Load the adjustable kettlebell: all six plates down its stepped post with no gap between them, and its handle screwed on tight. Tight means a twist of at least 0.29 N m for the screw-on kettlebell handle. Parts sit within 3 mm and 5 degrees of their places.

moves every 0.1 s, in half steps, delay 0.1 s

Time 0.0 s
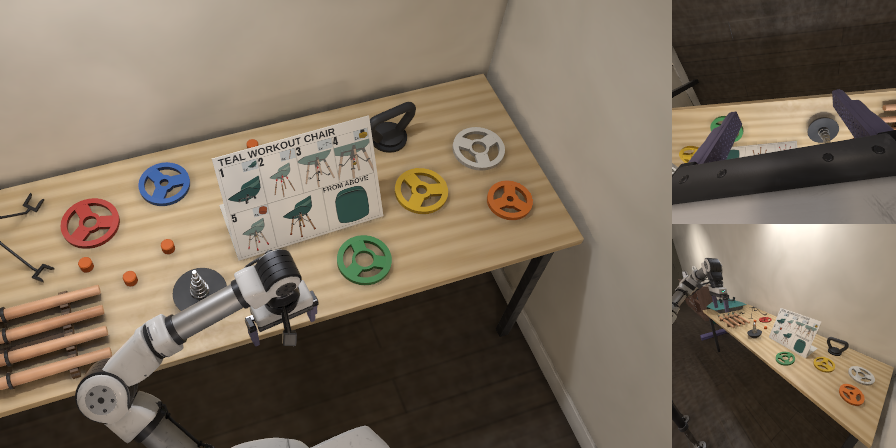C558 R482826394500600500410500456110e409800354

hold
R500496500
R500482500e500482500
R500466500e500464500
R500454500e500454500
R500448500e503454500
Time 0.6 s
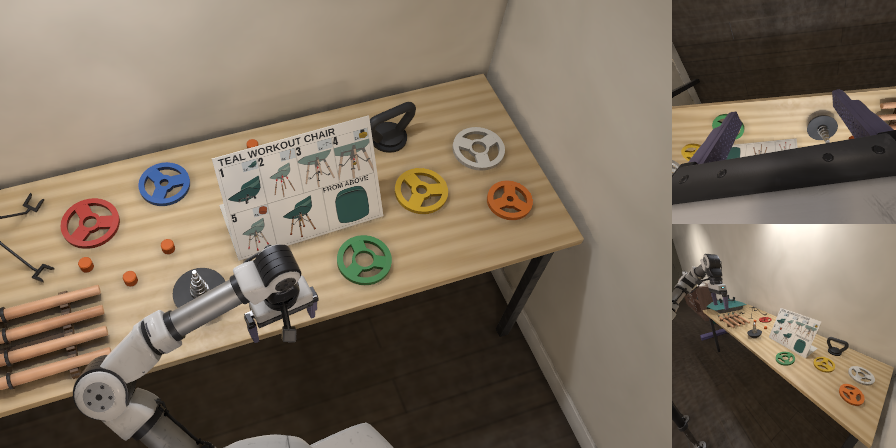C558 R482821394500600500410500456110e409796354

R500452500e503456500
R500458500e500460500
R500460500e500460500
R500460500e500460500
R500464500e500460500
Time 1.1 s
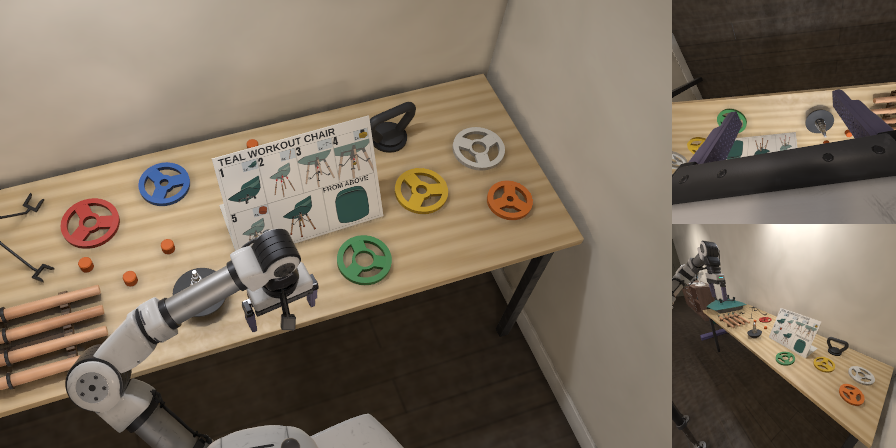C558 R482808394500600500410500456110e409784354

R500474500e496464501
R500488500
hold
hold
hold
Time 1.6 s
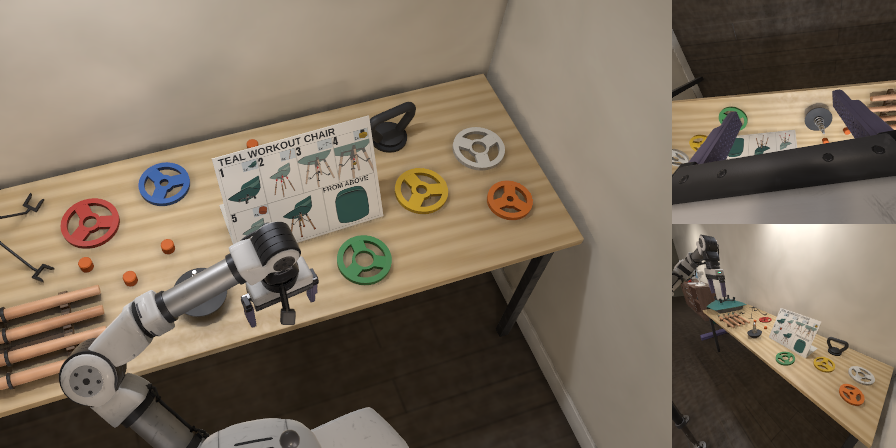C558 R482804394500600500410500456110e408777354

hold
hold
B501498500
B503495499
B506491499
B508487498
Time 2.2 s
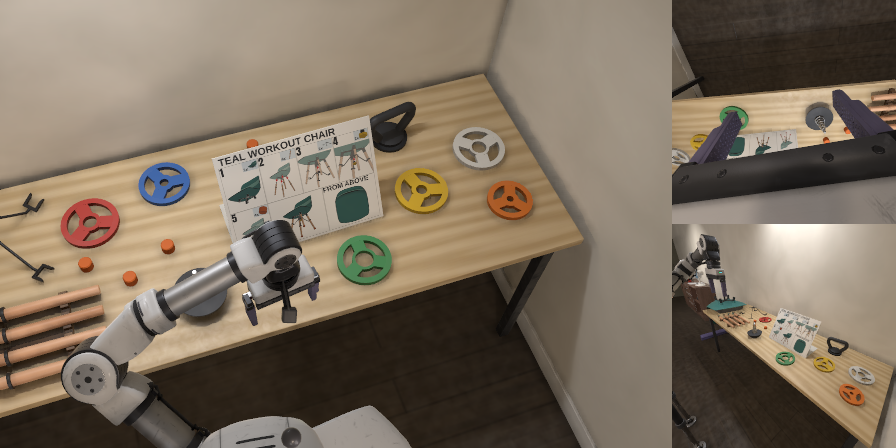C558 R483804395500600500410500457110e409777355

B510483498
B512480497
B514477497
B516474496
B518471496
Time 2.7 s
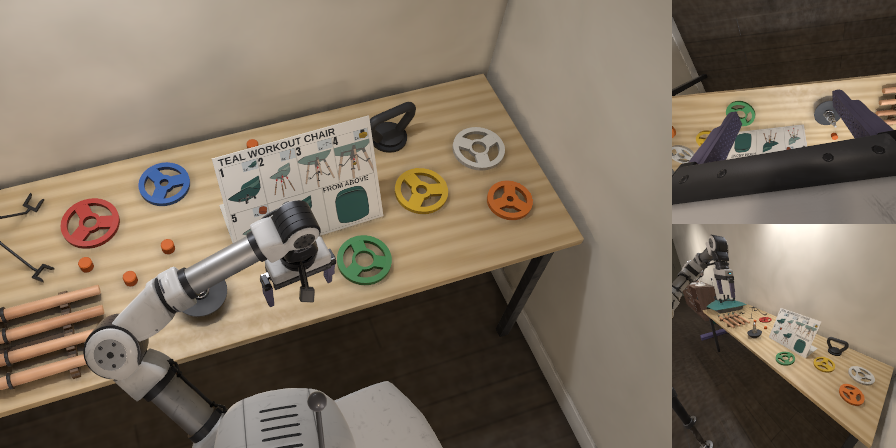C558 R491804405500600500410500457110e416777365

B519468495
B520465495
B522463495
B524461494
B525459494
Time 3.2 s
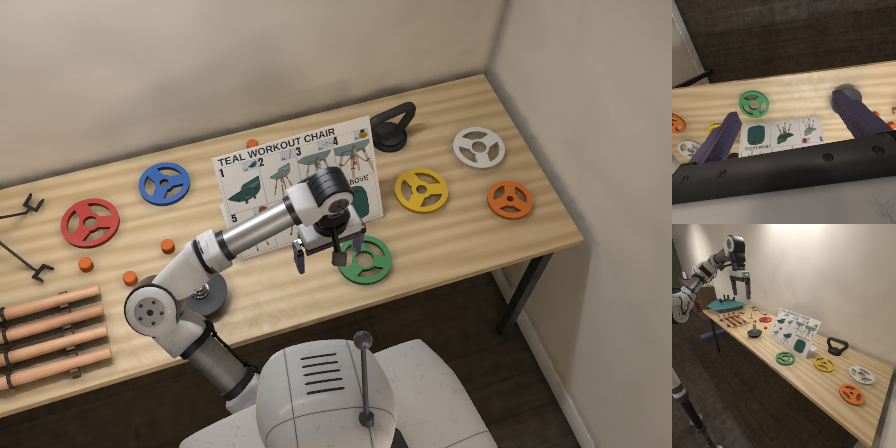C558 R506804424500600500409500459110e430777384

B525458494
B525457494
B526456494
B527455494
B527455493
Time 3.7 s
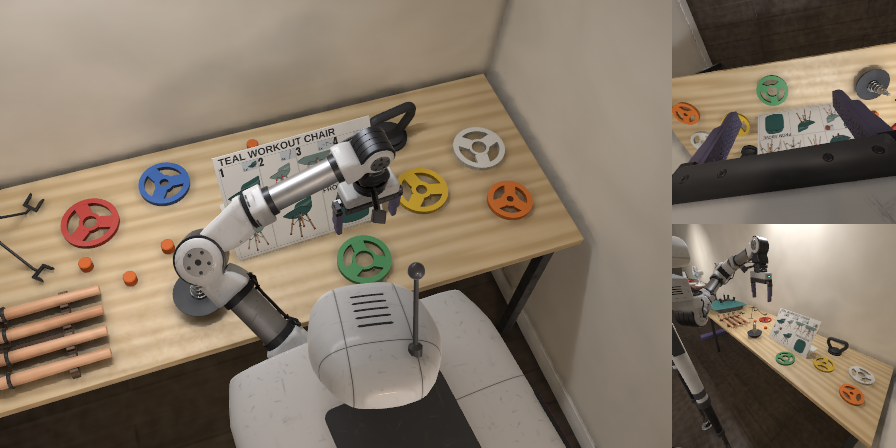C558 R525804446500600500408500461110e447777408

B527455493
B527456494
B526457494
B525458494
B524459494
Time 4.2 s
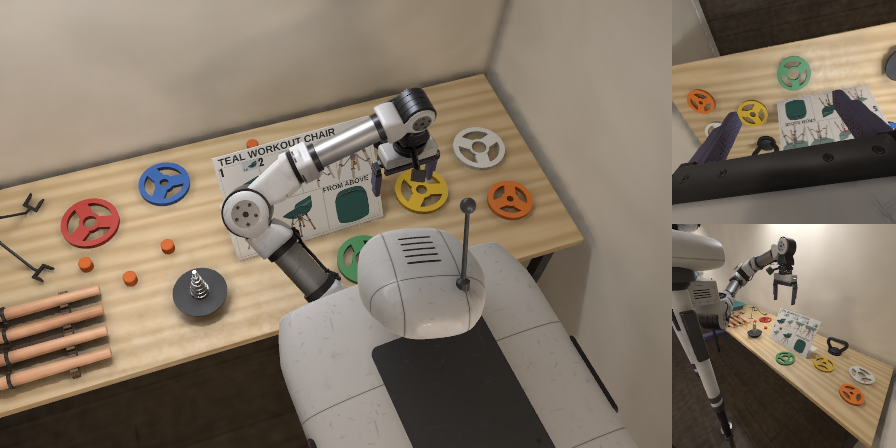C558 R545804469500600500407500464110e467777433

B524460494
B523462495
B521465495
B519468495
B518471496
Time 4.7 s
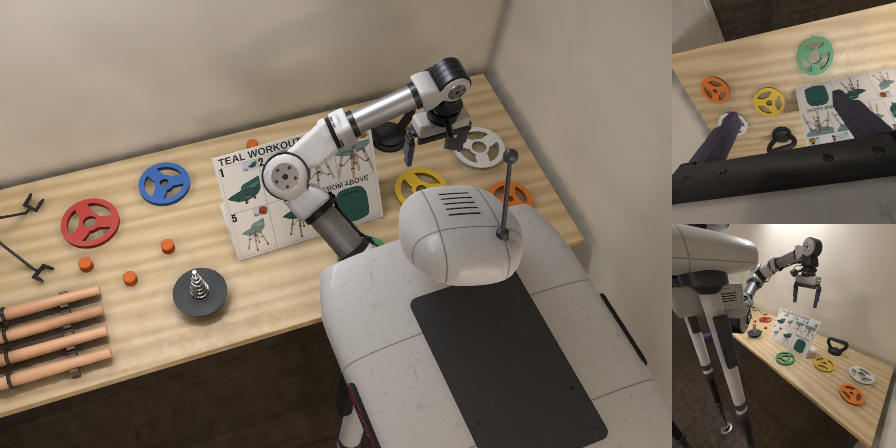C558 R563804488500600500406500465110e484777454

B516473497
B514476497
B512479497
B511483497
B508487498
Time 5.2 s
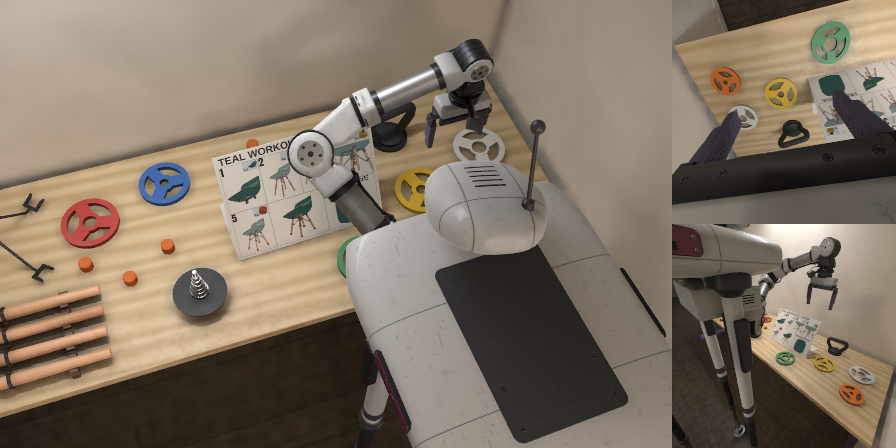C558 R575804500500600500406500467110e496777467

B506490498
B504494499
hold
hold
hold
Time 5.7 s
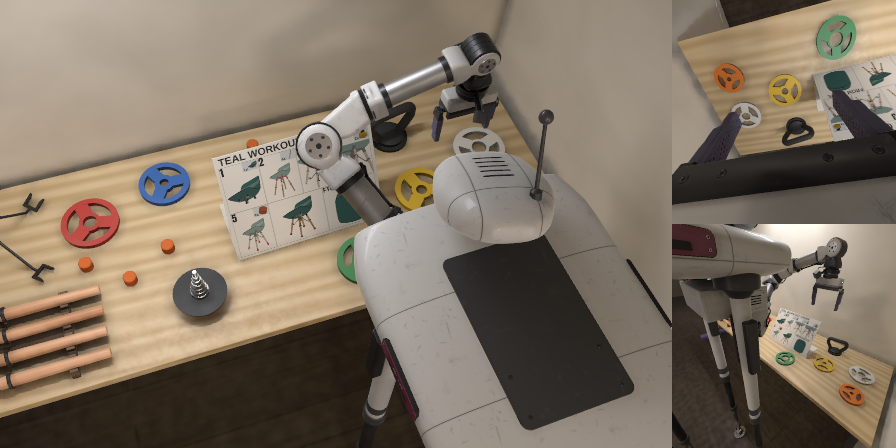C558 R578804504500600500406500467110e500777472

hold
hold
hold
hold
R490518495497498500500
R481538490496494498500
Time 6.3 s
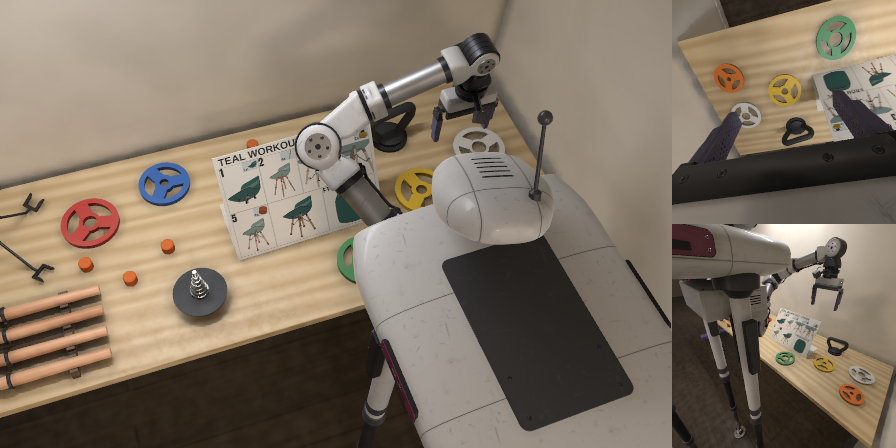C558 R578804503500600500406500467110e500777472

R468560485492490497500
R459576480489488496500
R452588475488486495500
R449594475489486494500e445564455
R449594475488486495500e449544441
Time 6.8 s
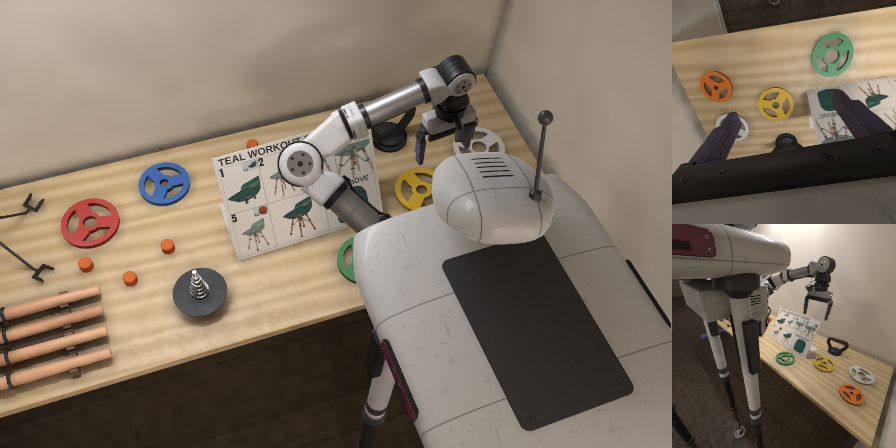C558 R569821499503600492409500458110e489789467

R452594475486484493500e455528430
R451594477488484492500
R449592475489486494500
R451592477489486494500
R451594477489486494500
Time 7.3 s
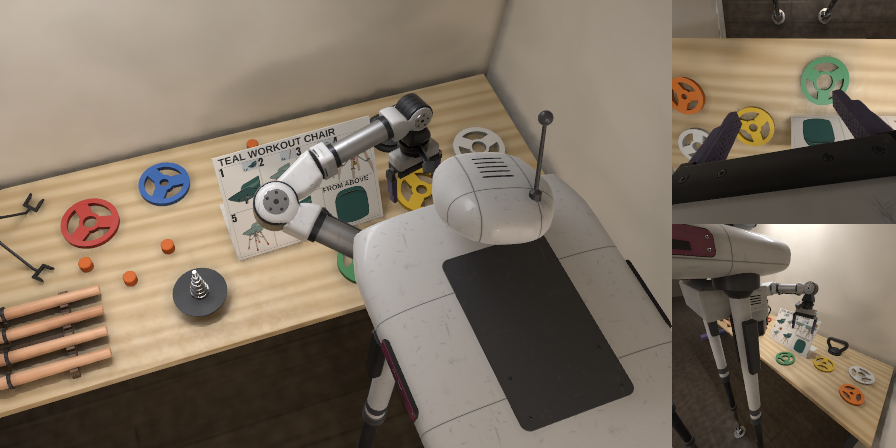C558 R555847492512598482416500446110e477803450

R451594477489486494500
R452592475491484492500e484560432
R452592475491484492500e487554430
R451592477491486492500
R451592477491486492500
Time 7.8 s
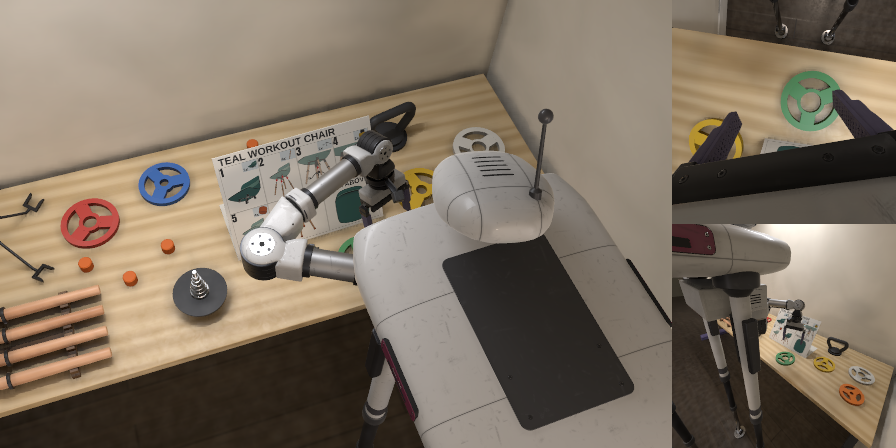C558 R543873485522594474424500435110e471821432

R451590477491486492500
R455586478491486492500
R460578482492488494500
R470558487496490495500
R479538491497494497500
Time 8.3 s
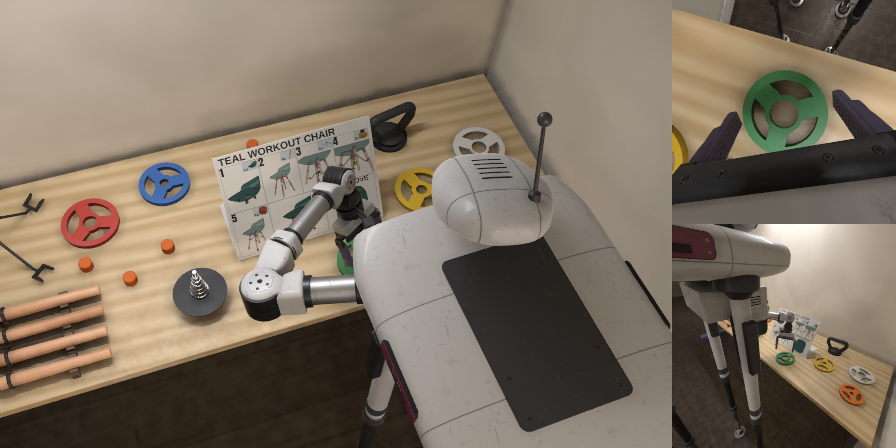C558 R531897479533589470433500426110e472834416

R490518495
hold
hold
R501510502
R504522502
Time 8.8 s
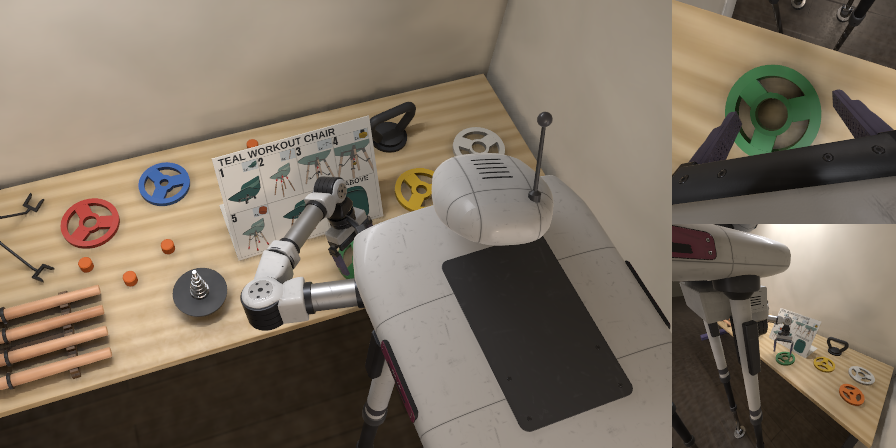C558 R528902478536588470435500424110e472837413

R505530503
R504532502
R501534502
R498532501
R500528500
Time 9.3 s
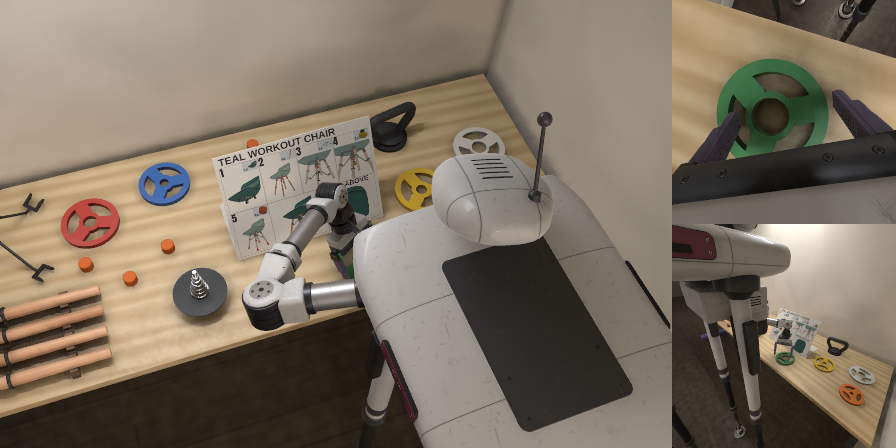C558 R529909479536588469435500424110e473840415

R500524500
R502514499
R500504500
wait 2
R500504500500500500460
R500506500500500500460
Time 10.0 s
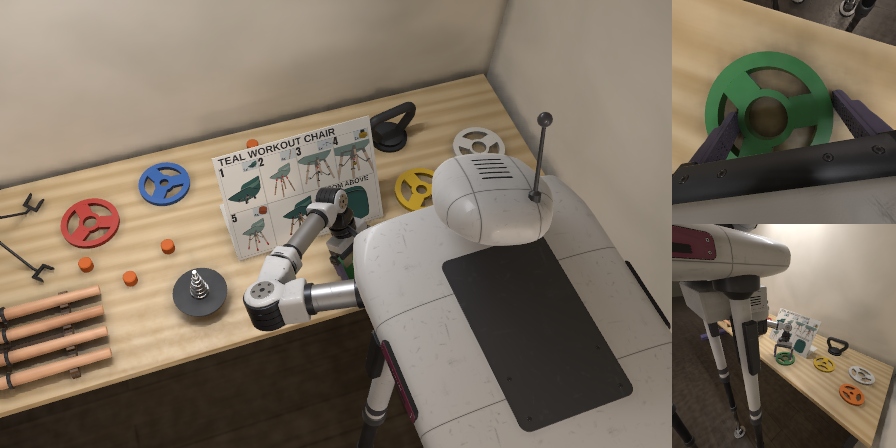C558 R529914479535588469435500424110e473842415

R500506500500500500460
R500506500500500500460
R500504500500500500490
R500502500500500500490
R500488500500500500490
R499470498
R493440498502498499500e498476486
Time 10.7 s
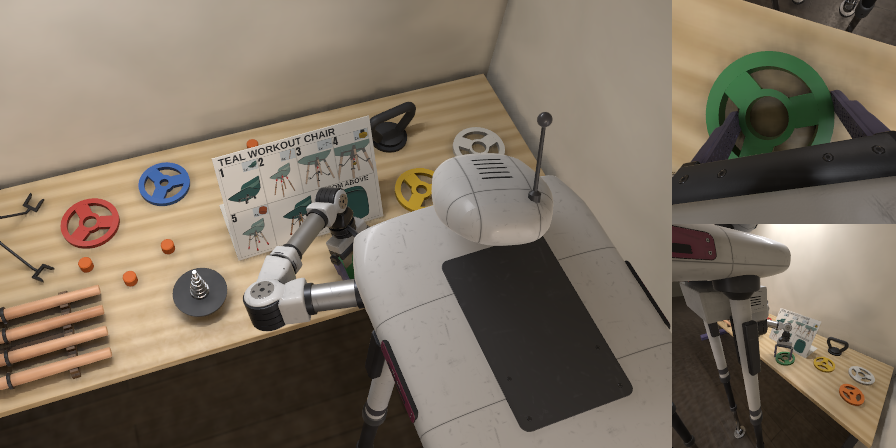C558 R529914479535588469435499424106e473842415

R479420494502494499500e497464469
R447422488502484499500e500462442
R419438480500476497500e505466424
R404450475500472497500e511468421
R404456475500472500500e514472427
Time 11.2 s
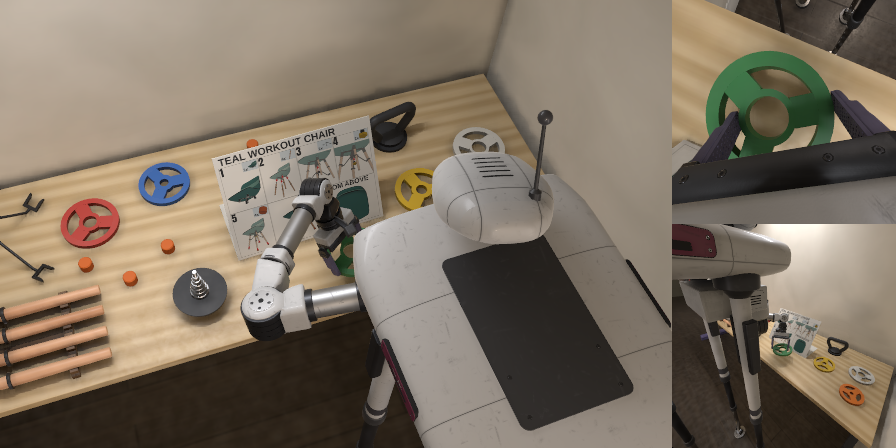C558 R518897476539588473444500417106e473834404

R404458475500472500500e514470437
R404458475500472500500
R403456473500470500500
R403456473503470500500
R401458475501472502500
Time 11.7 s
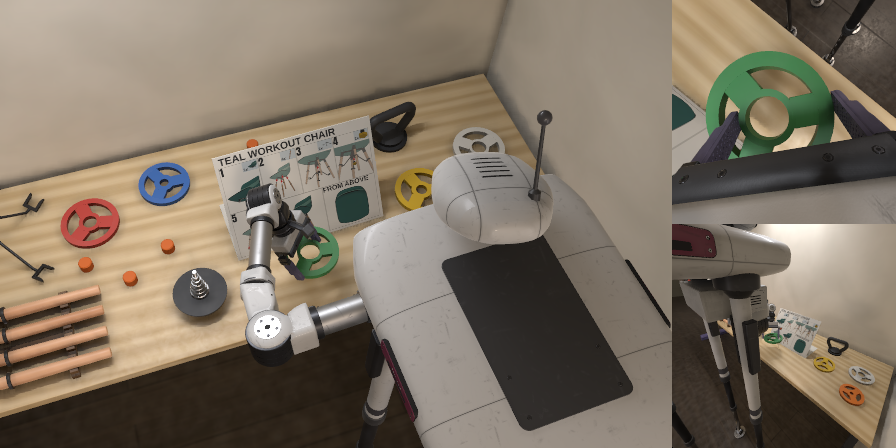C558 R492887468545588484468499405106e477826388

R401460475500472500500
R401464475502470499500
R399468472501470502500
R397470473501472502500
R397472473501472502500
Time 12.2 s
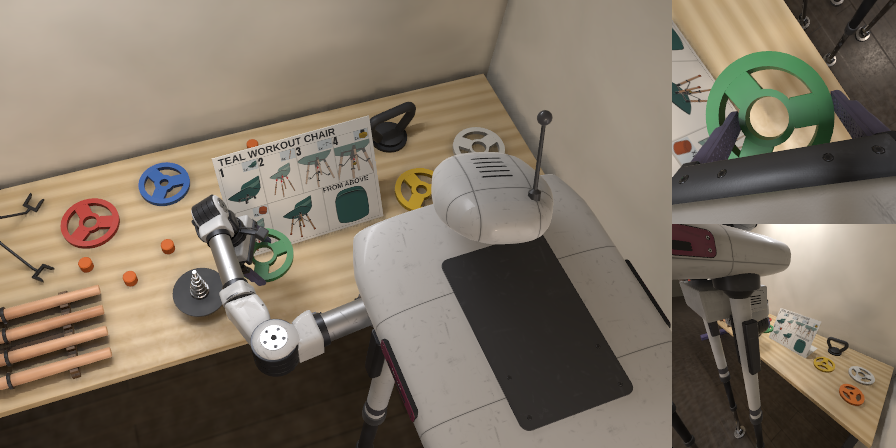C558 R465878461547588498496500400106e480821382

R396478474501472502500
R396482474501472502500
R402486476501472502500
R412488478501476502500
R435490483501482502500
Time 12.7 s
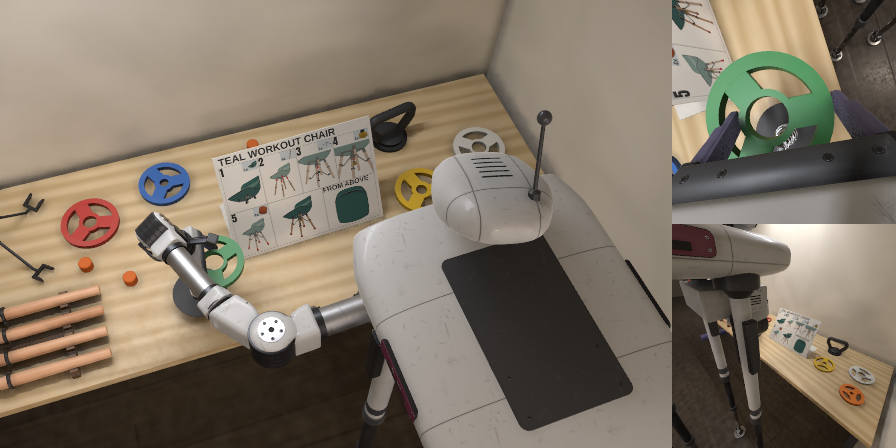C558 R438874453546588510523500403106e478820386

R457492490501488502500
R479494497
hold
hold
R500494500
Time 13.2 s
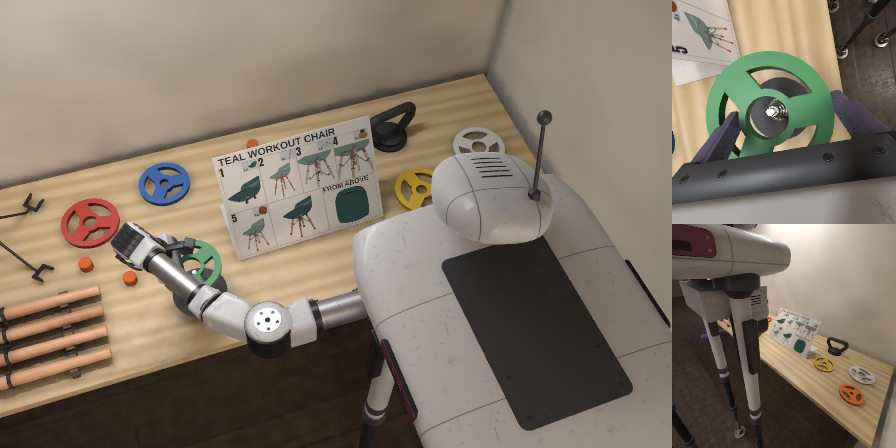C558 R428873451545588515532500405106e476820391

R500496500
R503508503
R507522508
R507542508
R503558503
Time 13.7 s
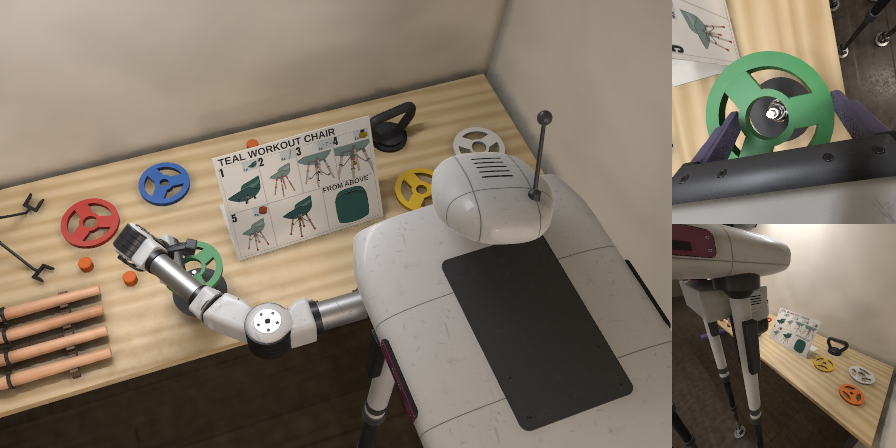C558 R428877451545588515532500405106e476821391

R500568500
R500570500501500502500
R500564500
R499554498
R499540498
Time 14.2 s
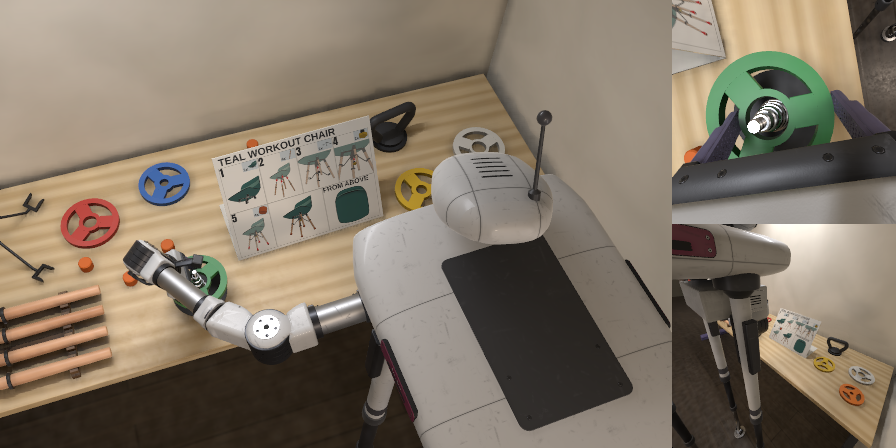C558 R429896452544588515532500405106e476831392

R500530500
R500522500
R499516498
R499506498
hold
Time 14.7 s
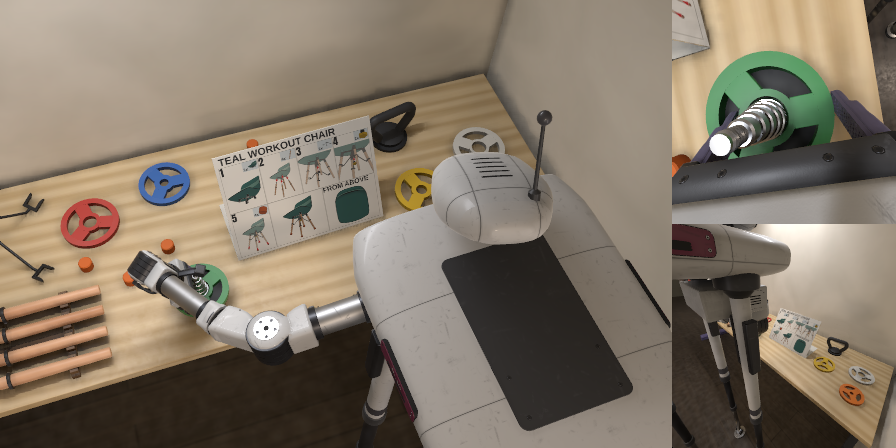C558 R429905452544588515532500405106e476836394

hold
R500506500500500500510
hold
R500496500
R501476502
R511450506e503466482
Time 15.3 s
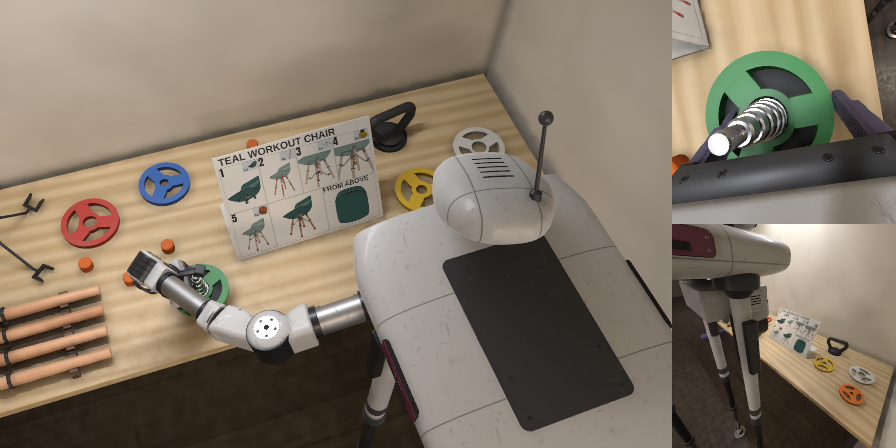C558 R429905452544588515532500405110e476836394

R527430513501498502500e505458469
R551434525500496503500
R577456539498496504500
R593476549498496504500
R597482551498496504500
